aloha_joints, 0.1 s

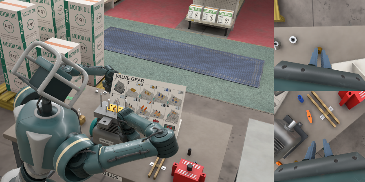R joints 117 38 -112 130 -89 73 -91, 366 -118 141, 21 0 -98, 1 -100 0, 24. L joints 91 43 -113 51 99 -62 23, 621 432 29, 21 6 -98, 27 -96 0, 12. Torso joints 283. Base. Camera -317 -991 1165, 52 66 -54, 80 -60 5
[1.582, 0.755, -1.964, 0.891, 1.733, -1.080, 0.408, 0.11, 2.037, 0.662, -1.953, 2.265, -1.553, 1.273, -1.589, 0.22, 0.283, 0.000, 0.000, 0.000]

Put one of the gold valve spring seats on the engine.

[1.664, 0.793, -1.960, 0.956, 1.720, -1.151, 0.427, 0.00, 2.036, 0.662, -1.955, 2.266, -1.556, 1.272, -1.587, 0.22, 0.284, 0.000, 0.000, 0.000]
